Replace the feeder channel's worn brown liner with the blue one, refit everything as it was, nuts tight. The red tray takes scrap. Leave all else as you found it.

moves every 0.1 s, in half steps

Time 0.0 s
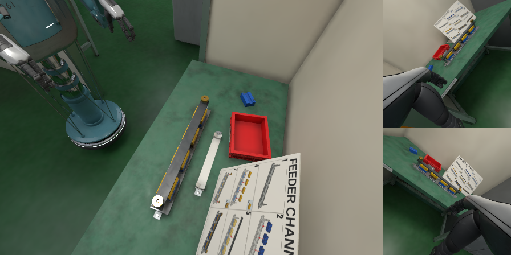C556 R377597361500600500584500446096t515488623i521606624m504606625e308602365 L423603443500600500416500554096t515512623i521394624m504394625e386610499

hold
B502499501
B508496502
B516493504
B524489507
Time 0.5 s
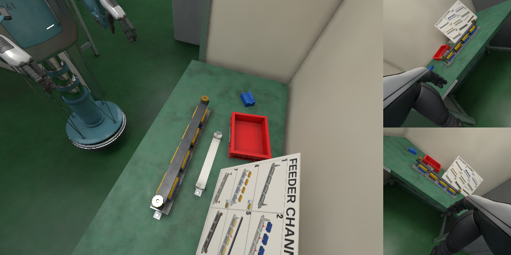C556 R381597358500600500585500447096t515488623i521606624m504606625e311602361 L426603440500600500415500553096t515512623i521394624m504394625e387610496

B531485509
B538482510
B544480512
B549478514
B554476515
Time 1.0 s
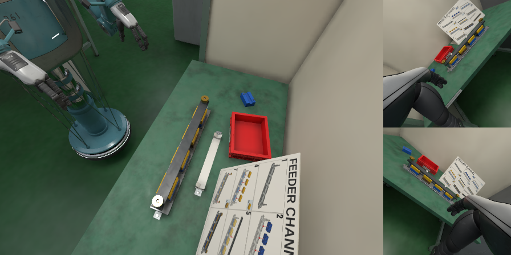C556 R400597339500600500587500451096t515488623i521606624m504606625e328602342 L442603424500600500413500549096t515512623i521394624m504394625e399610480

B557474516
B560473517
B562472517
B562472517
B562472517
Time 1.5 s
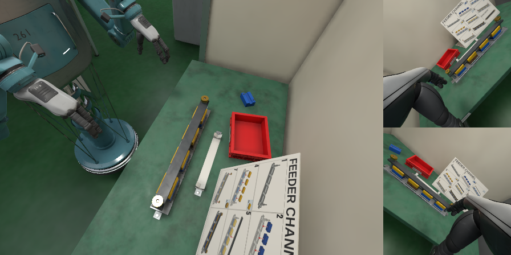C556 R429597315500600500590500457096t515488623i521606624m504606625e357602313 L465603402500600500410500543096t515512623i521394624m504394625e419610456

B561472517
B558473516
B555475515
B551477514
B545480513
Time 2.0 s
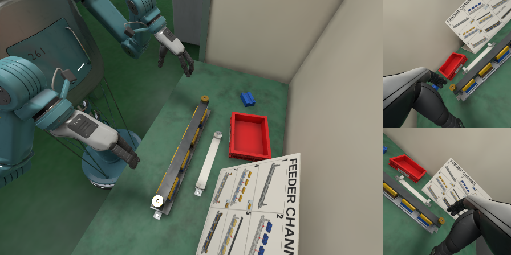C556 R457597295500600500592500462096t515488623i521606624m504606625e386602288 L488603384500600500407500538096t515512623i521394624m504394625e439610434

B539482511
B533485509
B526488508
B519491506
B511495503
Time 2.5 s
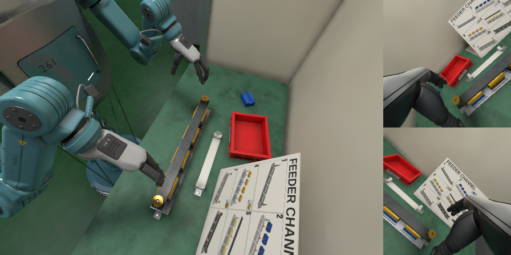C556 R471597286500600500594500465096t515488623i521606624m504606625e402602275 L499603375500600500406500535096t515512623i521394624m504394625e450610423

hold
hold
hold
hold
hold
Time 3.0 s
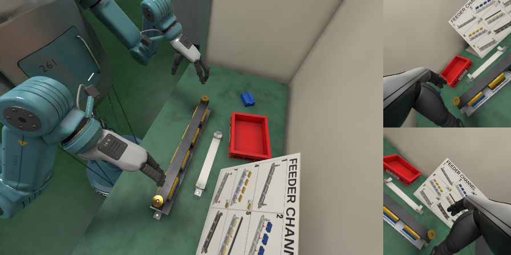C556 R471597286500600500594500465096t515488623i521606624m504606625e402602275 L499603375500600500406500535096t515512623i521394624m504394625e450610422

hold
hold
R505512494t500503501i500497501m500496500 L512510499t500497501i500503501m500504500e506496516
R514528485t500509501i500491501m500491500 L527522499t500491501i500509501m500509500e510494529
R525552474t500506502i500494502m500498501 L548538501t500494502i500506502m500502501e507496528
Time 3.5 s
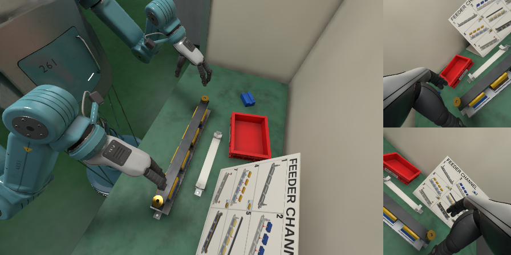C556 R473601284500600500594500465091t515494624i521599626m504600625e401602274 L503606375500600500406500535091t515506624i521401626m504400625e451609425

R534570465t500525504i499485503m500491501 L564550500t500475504i499515503m500509501e502498519
R539578459t500503500i500497500m500496500 L572558501t500497500i500503500m500504500
R538576458t500498498i500500498m500497499 L571558500t500502498i500500498m500503499
R528560469t500491497i500505498m500498499 L557544501t500509497i500495498m500502499
R518540480t500497499i500501499 L538528500t500502499i500499499
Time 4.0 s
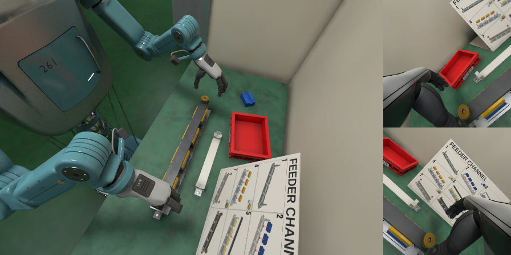C556 R482619274499600500594501465083t515498624i521596626m504595625e396605274 L520619376499600500406499535083t515502624i521404626m504405625e453608428

R511520492t500519501i500487501m500492500 L517514501t500483501i500512501m500508500
R504508497t500501500i500499500m500499500 Lt500499500i500502500m500501500
Rt500511500i500494500m500497500 Lm500499500
Rt500491499i500506499m500503500 Lt500508499
L500502500
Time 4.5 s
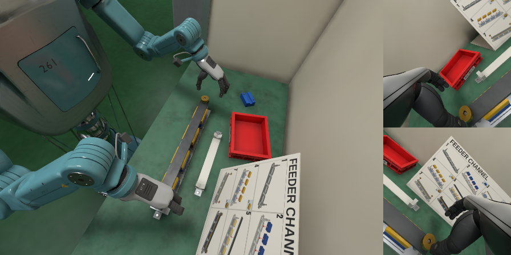C556 R482621274500600500594500465072t515505625i521591626m504592625e395606275 L521621376500600500406500535079t515500625i521407626m504406625e453608428

R500510500t500492499e501514503 L501512498e499512497
R500530500e505534504 L501530498e500532496
R502546501e506550507 L500546500e501548494
R503548499e504554506 L502548501e500552496
R500544500e505550504 L500544500e502548496
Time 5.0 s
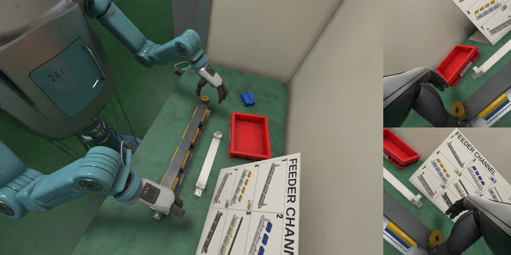C556 R483630274500600500594500465080t515499624i521594625m504594625e396615276 L521630376500600500406500535080t515501625i521406626m504406625e453617427

R497532501e508546502 L498532499e507544494
Re507530503 Le505528494
hold
hold
hold
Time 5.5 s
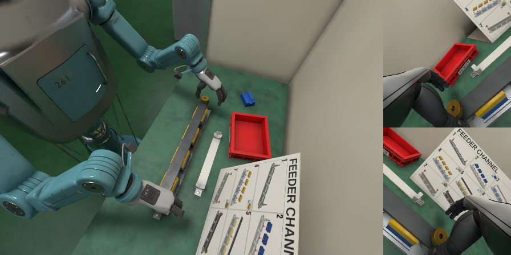C556 R482633274500600500594500465080t515499624i521594625m504594625e397621277 L521633376500600500406500535080t515501625i521406626m504406625e453623426

hold
R486504507500536500500t500502500i500498500m500498500 L486504507500548500500t500499500i500501500m500502500
R471504510500572500500t500508500i500492500m500493500 L470504512500596500500t500494500i500506500m500507500
R473502514500588500500t500513500i500488500m500488500 L476502513500616500500t500489500i500511500m500512500
R485502508499584502500t500512500i500488500m500488500 L491500505499618502500t500489500i500511500m500512500e544460534
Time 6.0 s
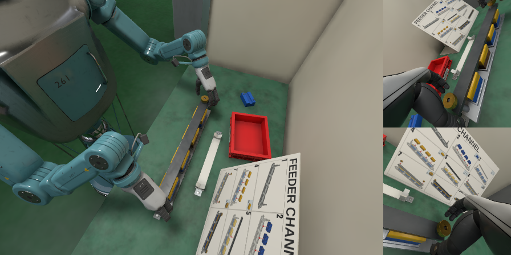C556 R478634276500600501566500425061t515508624i521585625m504585625e399624284 L516634377500600501447499585064t515493625i521414626m504415625e456620437

R497500501499552502500t500511500i500488500m500488500 L502500501499618502500t500489500i500511500m500511500e556450507
R500500500t500511500i500488500m500488500 L502498501497618501500t500491500i500505500m500505500
Rt500510500i500488500m500488500 L500498504497616501500t500497500i500505500m500504500
R498500499500498500500t500509500i500488500m500488500 L500498504499608502500t500496500i500506500m500505500
R500502500500494500500t500509500i500498500m500495500 L503498504500568500500t500492500i500511500m500510500
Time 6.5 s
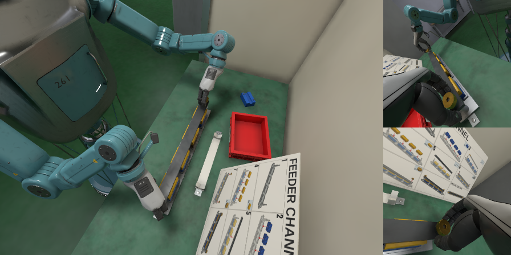C556 R478634275500600500555500416030t515523624i521569626m504567626e402624288 L517634378500600500544500590043t515483625i521425626m504425625e471605433

R500502500500486500500t500509500i500501500m500495500 L501498503t500489500i500513500m500512500
R497500501500470500500t501504499i500493498m500498499 Lt500489500i500506500m500510500
R498500499500450500500t501514495i500483496m500494497 L499500502500498500500t500495500i500501500m500505500
R500502500500422500500t502526489i499475492m500490495 L501500503500492500500t500495499i500500499m500499499
R500500500502400501500t501530488i499475491m501490496 L501500503500484500500t501488497i500512497m500506498
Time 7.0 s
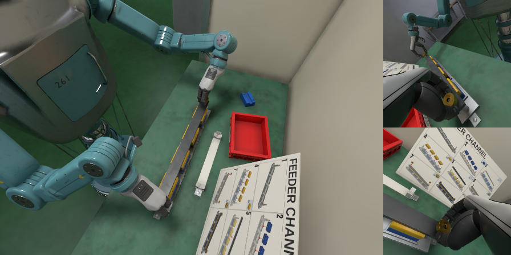C556 R478634275499600500587500450022t517529623i521568625m503564624e396624282 L517634378500600500544500590027t515473625i521431626m504432626e473604432

R498500499502388501500t501531487i499474490m501489496 L501502503500470500500t502475492i499521494m500511496
R499500497503384499500i499473490 L499500502500452500500t504467486i499528490m501516494
R501500498503384499500m501488496 L499500502500422500500
R501500498500386500500 L502500501500398500500t505467486m501516494
R501500498500386500500 L499500502500386500500
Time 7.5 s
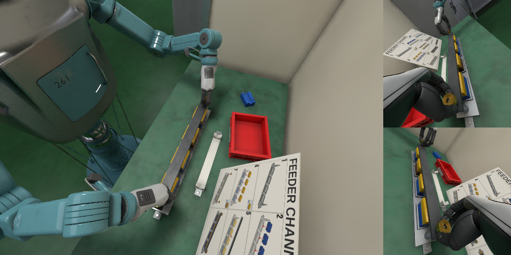C556 R478634275500600499587500549021t515529623i524566625m504564625e392615265 L516634378500600500482500598022t515471624i522435626m505433626e464612439

R502500496502384501500t504529489i496477492m500489496e563448479 L499502502500384500500t505469487i498523491m500515494
R502500496502384501500t504527490i496478492 L500502500500384500500t504472489i498521492
R504500497500394500500t503520493i497483495m500492497 L500502500502384501500t504475490i497520493m500514495
R502500496500438500500t500507498i500494498m501498499 L500502500502382501500t504477492i497518494e467534435
R501500498500490500500t498500500i502500500m501501500 L500502500500382500500t504478492i498517494m500512495
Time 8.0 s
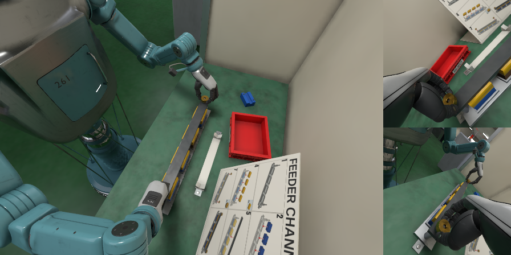C556 R479634275500600501526499597023t517528624i524568626m504565625e409602263 L516634377499600499406500534023t516472624i522435626m504434626e453623433

R501500498499548502500t498499500i501500500m501502500 L498502499502384501500t502478492m500511496e494510420
R499502497499590502500t498499500i500501500m500502500 L498502499502392501500t501483495i499513496m500508497e511494430
R498502499497610501500t499498500i500501500m500503500 L498500499503436499500t500494499i499504499m500503499
R499500502498614499500t500494500i500504499m500506500e435552516 L496500500503488499500t500501500i500499500m500499500
R499498502501614498500t500489500i499511499m500511500 L496502500500536500500i500498500m500499500
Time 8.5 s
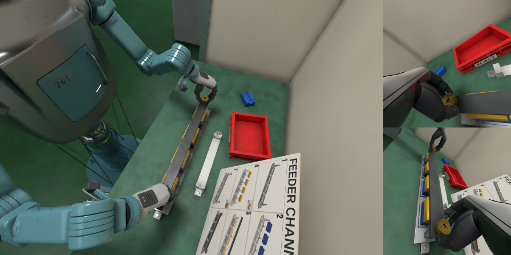C556 R478634274499600499590501544033t515523624i525572625m504570625e395612263 L516633377500600500402500481026t516473624i522432626m504432626e453623420

R499498502501614498500t500485500i497516499m500515500 L497502501500566500500t500502500i500499500m500499500
R502498501500612500500t500483500i497517500m500517500e497540552 L497502501500578500500t500502500i500499500m500498500
R504500500500606500500t501483500i498515500m500517500 L503500499500576500500t500506500i499496500m501495500
R516500494500568500500i499509500 L519498493499548502500t499510500i499490499m501489499
R527500491500526500500 L533498487497518501500t499514500i499486499m500485499
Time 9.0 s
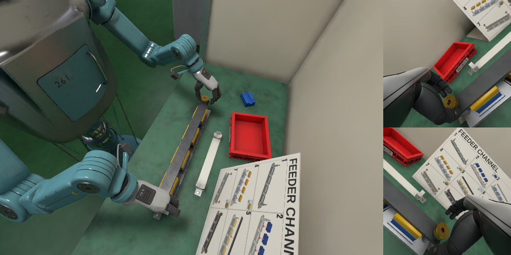C556 R480633274500600500594500465078t515501624i521594625m504593625e394621274 L518634376500600501406499535044t516482624i521425625m505424625e455621433

R522500491 L526498488t499517500i500484500m500484500
Lt499518499i500484500m500484500
L503500499t500515499m500490500
Lt500508500
R502502496 L502500496t500499500
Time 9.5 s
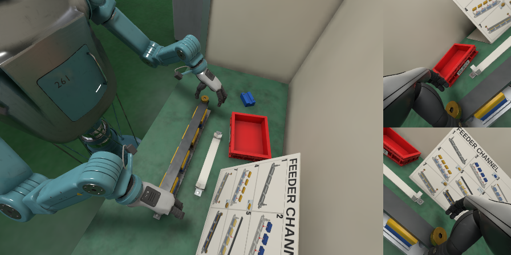C556 R482633273500600500593500464079t515500624i521594625m504594625e397620275 L521633375500600500406500535084t515505624i521406625m504406625e456620431

R513500482 L513500482
R524498467 L526500468503500499500
R535500468 L535498468
R543498479498500499500 L542498478
R546498502t502504501 L547500500t498495501
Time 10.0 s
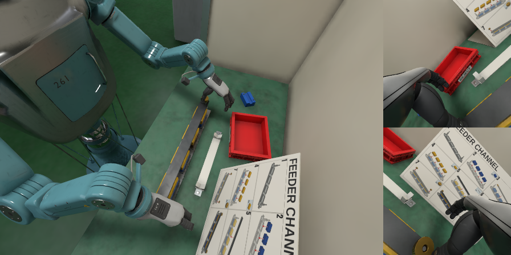C556 R490633266499600500594501465082t511498624i521594625m504594625e401617273 L528633368500600501406499535083t519504624i521406625m504406625e461617425

R541498522 L541500522t496494501
R520500538t506503501 L521500539t493494501
R500500547t509501501 L500500547t490498500
R476502542t509497500 L477500540t491502499
R461502526t507492500 L459502525t494507499
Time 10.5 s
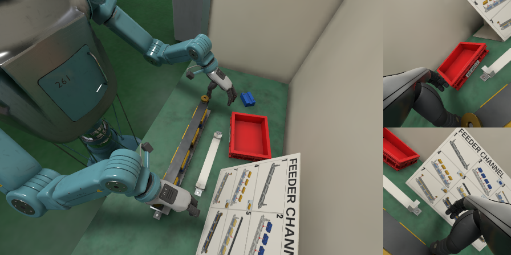C556 R491633275500600500594500465072t519508625i521594625m504594625e405617277 L530633377500600501406500535072t511492625i521406625m504406625e461617430

R455502501t503489499 L455500501t498509499
R460500481t498489499 L460500481t502510499
R481502466t495492499 L479500466t504506499
R499500460t494496499 L499500460t507504500
R521500466t493501500 L522500464t509499501
